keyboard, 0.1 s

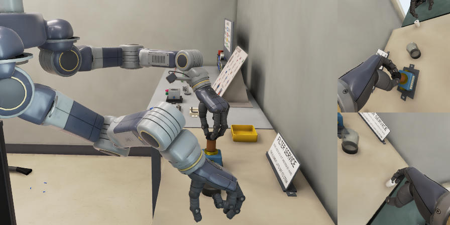R 91 411 651, 0 100 0, 96 0 28, 52, tips 15 13 124, 24 80 125, 6 80 125, -10 40 66, -21 39 60. L 126 369 1019, 0 100 0, -66 0 75, 16, tips 16 -31 124, 24 -62 125, 7 -63 125, -10 -40 60, -21 -40 54. Base. Camera 491, 0 28 96, 100 1 0

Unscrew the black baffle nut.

L> q8 x15 thumb 0 4 1 index 0 -2 0 middle 0 -2 1
